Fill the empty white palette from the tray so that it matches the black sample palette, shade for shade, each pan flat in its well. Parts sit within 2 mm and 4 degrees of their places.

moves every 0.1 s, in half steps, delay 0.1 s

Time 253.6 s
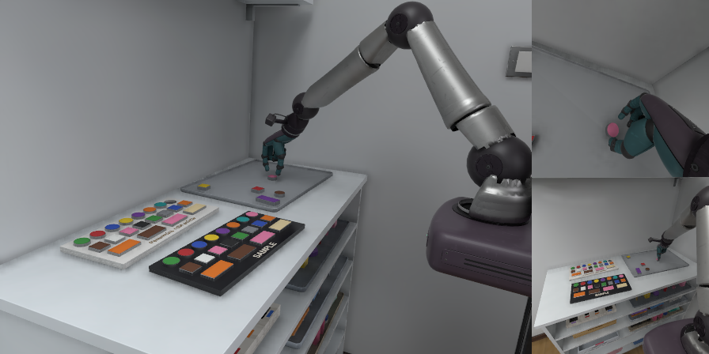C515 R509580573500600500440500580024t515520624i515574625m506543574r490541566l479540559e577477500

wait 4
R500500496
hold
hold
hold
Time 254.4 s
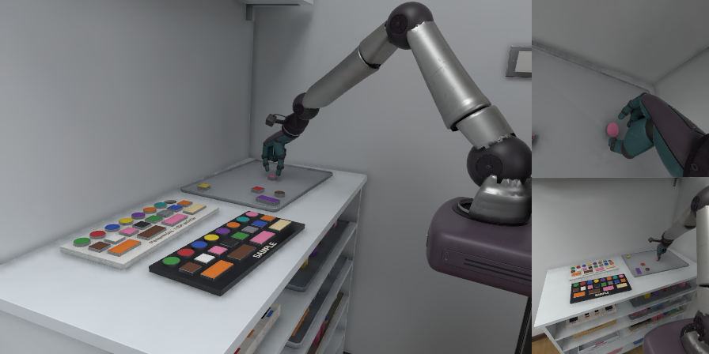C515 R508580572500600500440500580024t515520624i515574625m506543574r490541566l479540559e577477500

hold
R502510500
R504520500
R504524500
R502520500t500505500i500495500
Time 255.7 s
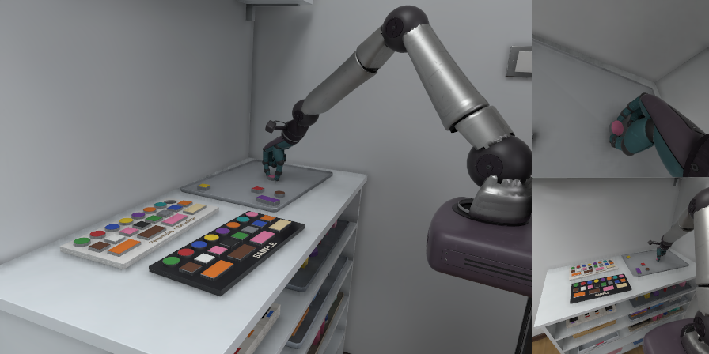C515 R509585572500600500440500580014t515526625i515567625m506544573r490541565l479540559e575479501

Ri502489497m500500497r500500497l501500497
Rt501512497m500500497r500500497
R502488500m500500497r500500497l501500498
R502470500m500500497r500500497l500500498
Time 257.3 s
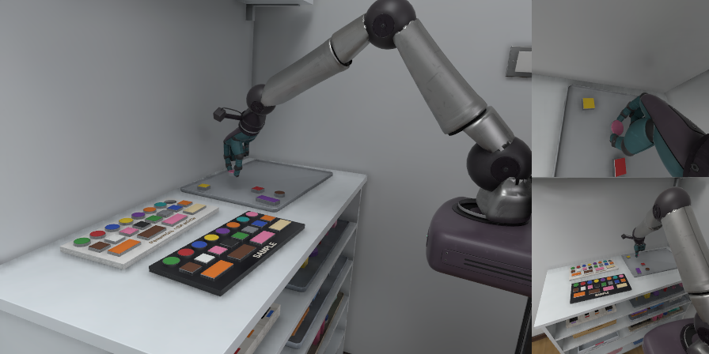C515 R476574538500600500451500587014t515527624i516567625m507545562r490542556l478542551e557479472

R414498405500508500500
R414498405500510500500
R414502403500510500500
R414504405502510500500
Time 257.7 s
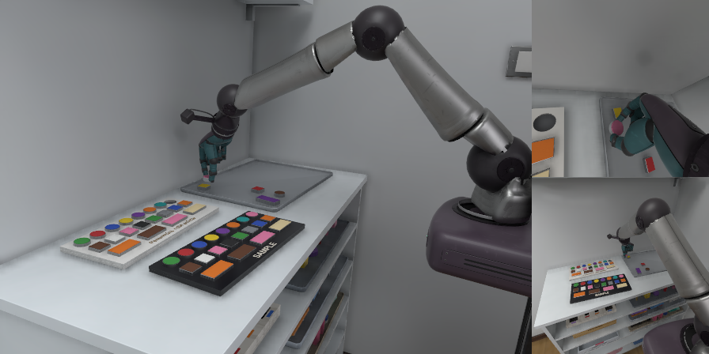C515 R461574522500600500456500590014t515527624i516567625m507545562r490542556l478542551e549486463

R418512408500510500500
R425520416500510500500
R440524433500508500500
R456522449500506502500
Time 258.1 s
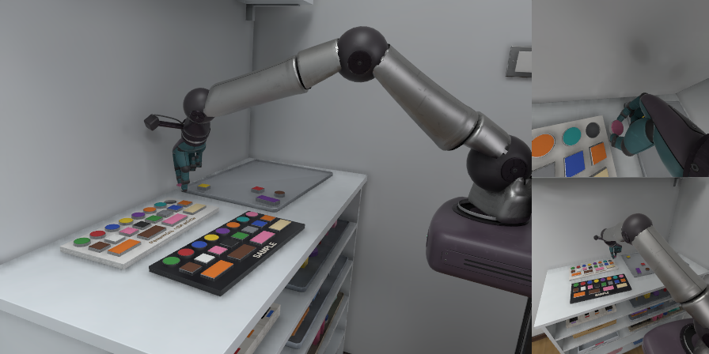C515 R448577507501600500461500592014t515527624i516567625m507545562r490542556l478542551e541497456

R473516468500504502500
hold
hold
R502498500
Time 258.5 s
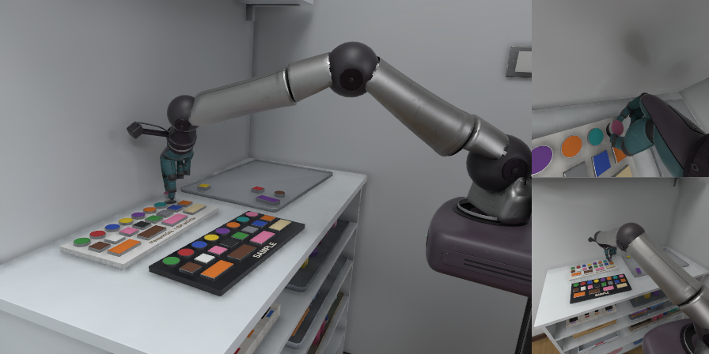C515 R444579503500600500463500593014t515527624i516567625m507545562r490542556l478542551e539501455

R502498500
hold
R502500500
R504506502
R504512502
R506516502
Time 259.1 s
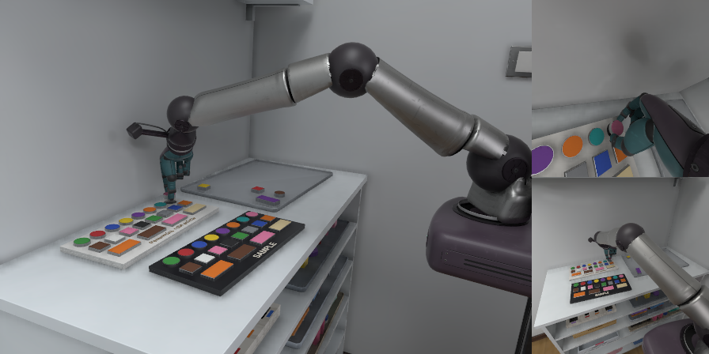C515 R444580503500600500463500593014t515527624i516567625m507545562r490542556l478542551e539501455

R504514502t501508498i500492498r500501500
Rt500503500i500497500
R502504502t500499500i500501500r500499500
Rt500497500i501503500r500499500
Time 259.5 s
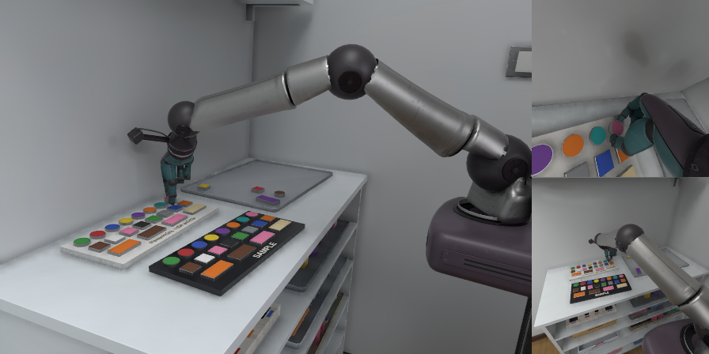C515 R444582503500600500462500593015t515526624i515568625m507545562r490542556l478542551e538502455

hold
Rt500498500
Rt500498500i500502500
hold
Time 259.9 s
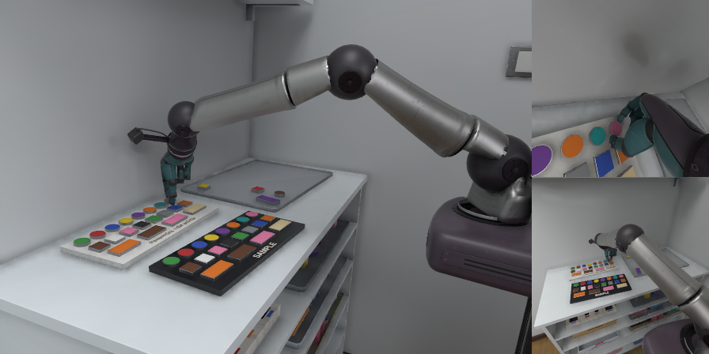C515 R444582503500600500463500593019t515523624i516570625m507545562r490542556l478542551e538502455

Rt500498500
Rt500498500
Ri500502500
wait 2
R504482500i500501501
R504464500t500490501i499509501m500499503r500499502l500499501
R510438497500498500500t500480500i499519500m500499507r500498503l500499504
R520424494500492500500t500483500i499516500m500499508r500499506l500499503
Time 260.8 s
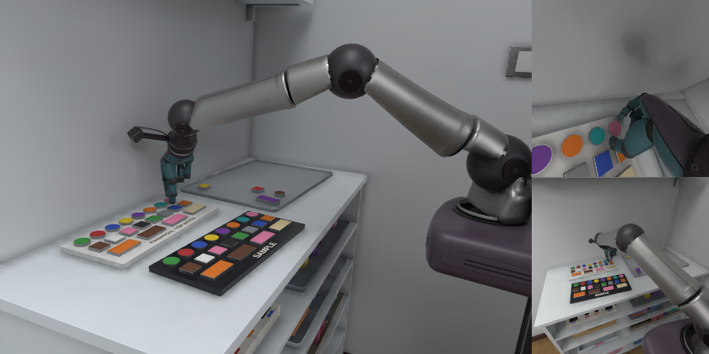C515 R444579503500600500463500593027t515518624i516576626m507544564r490541557l478541552e539500455

R537408491500484500500t500490500m500500506r500500504l501498503
R553398486500478500500i500502500m500500505r500500503l501498503
R569392480500472500500r500500502l501499503
R580392477500468500500r500500502
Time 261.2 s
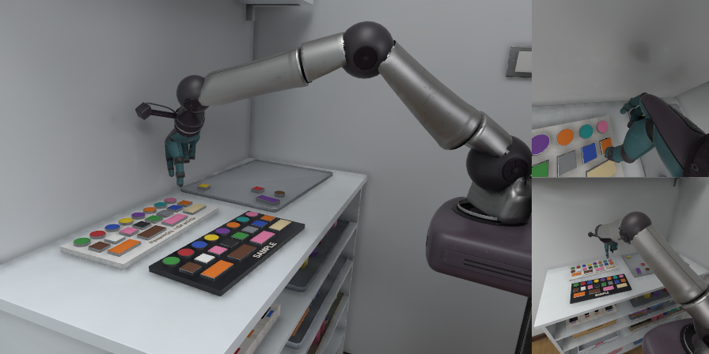C515 R450564501500600500454500589048t515504625i515589626m507543573r490540563l479539557e550485453

R586400477500464500500r500500502l500500502
R586410477500464500500r500500502
R578430477500466498500r500500502
R565450483500472498500
